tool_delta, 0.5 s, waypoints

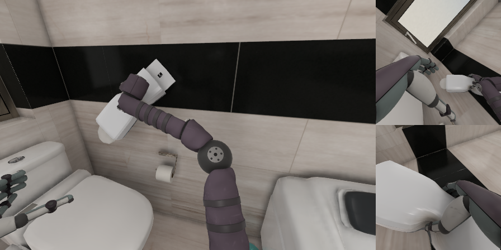R -278 189 751, 0 66 75, -73 -51 45, 94, tips 17 1 141, 21 110 139, 4 109 140, -13 108 135, -28 112 118. L -311 250 230, 27 4 96, 94 20 -27, 114, tips 15 24 137, 21 -109 141, 4 -109 141, -13 -110 136, -28 -111 118. Head -39 24. Camera 1232, 0 41 91, 100 0 0

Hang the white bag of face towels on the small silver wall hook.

R500500499500500500485t497516499i500493501m500495500r501496500l500495503 L500500500500500500500
